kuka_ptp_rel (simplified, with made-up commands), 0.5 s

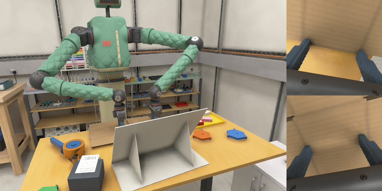R joints 57 34 -88 102 59 -80 -19, 663 -60 26, 0 0 -100, 100 0 0, 86. L joints 82 40 -122 105 71 -57 -16, 661 180 20, 0 0 -100, -100 0 0, 85. Torso joints 830. Base. Camera 1733 -239 570, -91 29 -30, 31 95 -3

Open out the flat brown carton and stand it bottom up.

R: PTP_REL {A1 0.25, A2 1.34, A3 -0.25, A4 4.12, A5 -4.28, A6 -0.07, A7 3.19}
R: GRIP(86.0)
L: PTP_REL {A1 -0.15, A2 -0.02, A3 -0.03, A4 -0.17, A5 0.10, A6 0.17, A7 -0.66}
L: GRIP(85.6)
